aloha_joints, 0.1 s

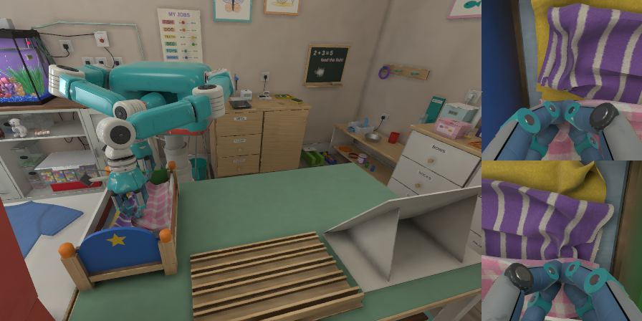R joints 104 9 -89 66 -84 71 103, 483 86 132, 16 8 -98, -89 44 -11, 5, tips 0 -6 123, 3 0 123, 0 12 120, -10 0 124. L joints 90 27 -77 48 -96 81 -76, 644 144 136, 18 8 -98, -42 -89 -15, 5, tips 0 6 123, 2 0 123, 0 -12 121, -12 0 123. Torso joints 389. Base. Camera 1035 460 546, -86 -9 -50, -12 99 3
[1.568, 0.470, -1.345, 0.845, -1.682, 1.419, -1.322, 0.04, 0.000, 0.006, 0.123, 0.002, 0.000, 0.123, 0.000, -0.012, 0.121, -0.012, 0.000, 0.123, 1.807, 0.154, -1.553, 1.151, -1.464, 1.248, 1.801, 0.04, 0.000, -0.006, 0.123, 0.003, 0.000, 0.123, 0.000, 0.012, 0.120, -0.010, 0.000, 0.124, 0.389, 0.000, 0.000, 0.000]

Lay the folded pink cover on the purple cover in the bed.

[1.558, 0.452, -1.334, 0.834, -1.686, 1.373, -1.312, 0.00, 0.000, -0.015, 0.109, -0.025, 0.000, 0.100, 0.000, 0.009, 0.106, 0.016, 0.000, 0.103, 1.812, 0.172, -1.583, 1.184, -1.491, 1.255, 1.817, 0.00, 0.000, 0.015, 0.109, -0.024, 0.000, 0.100, 0.000, -0.009, 0.107, 0.019, 0.000, 0.102, 0.389, 0.000, 0.000, 0.000]
